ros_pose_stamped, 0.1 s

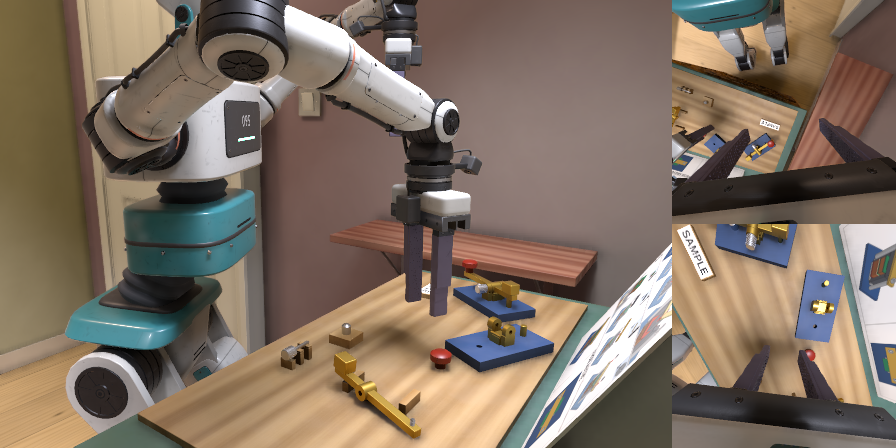R 478 -204 85, 1 -1 -100, 55 -84 1, 52. L 422 124 322, 0 0 -100, 0 100 0, 128. Base. Camera 444 -926 359, -13 97 -22, 99 14 0
right_pose: {position: {x: 0.4782, y: -0.2040, z: 0.0851}, orientation: {x: 0.958, y: 0.285, z: 0.004, w: 0.005}}
right_gripper: {position: 0.0523}
left_pose: {position: {x: 0.4225, y: 0.1238, z: 0.3218}, orientation: {x: 0.000, y: -1.000, z: 0.001, w: 0.000}}
left_gripper: {position: 0.1280}
base: {forward: 0.0000, left: 0.0000, turn_left: 0.000}

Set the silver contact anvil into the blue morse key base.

right_pose: {position: {x: 0.4216, y: -0.2035, z: 0.0841}, orientation: {x: 0.959, y: 0.285, z: 0.000, w: 0.003}}
right_gripper: {position: 0.0396}
left_pose: {position: {x: 0.4225, y: 0.1237, z: 0.3218}, orientation: {x: 0.000, y: -1.000, z: 0.000, w: 0.000}}
base: {forward: -0.0002, left: 0.0000, turn_left: 0.000}
